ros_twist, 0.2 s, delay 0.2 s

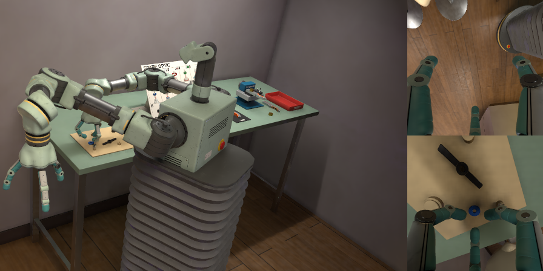R 545 -61 28, 0 0 -100, -17 99 0, 36, tips 0 -26 133, 22 13 133, -23 13 133. L 187 580 257, 0 0 -100, 0 -100 0, 142, tips 0 82 147, 71 -41 147, -71 -41 147. Base. Camera -564 1287 987, 35 -82 -45, -87 -46 18

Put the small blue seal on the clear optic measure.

right_twist: {linear: {x: 0.002, y: -0.004, z: -0.060}, angular: {x: 0.00, y: 0.00, z: 0.00}}
right_gripper: {position: 0.036}
right_thumb: {thumb_x: 0.000, thumb_y: 0.000, thumb_z: 0.000}
right_index: {index_x: 0.000, index_y: 0.000, index_z: 0.000}
right_middle: {middle_x: 0.000, middle_y: 0.000, middle_z: 0.000}
left_twist: {linear: {x: 0.000, y: 0.000, z: 0.000}, angular: {x: 0.00, y: 0.00, z: 0.00}}
left_gripper: {position: 0.142}
left_thumb: {thumb_x: 0.000, thumb_y: 0.000, thumb_z: 0.000}
left_index: {index_x: 0.000, index_y: 0.000, index_z: 0.000}
left_middle: {middle_x: 0.000, middle_y: 0.000, middle_z: 0.000}
cmd_vel: {linear: {x: 0.000, y: 0.000}, angular: {z: 0.00}}
